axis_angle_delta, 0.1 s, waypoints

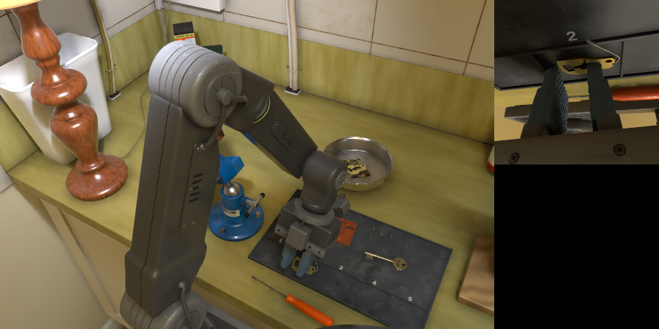R 233 -81 24, -40 8 -91, -5 -100 -6, 21. Camera -176 -293 700, 59 43 -68, 53 -84 -7

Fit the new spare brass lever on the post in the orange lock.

position: 0.1 0.2 -0.1; rotation: -0.54 0.07 -0.84 5.4
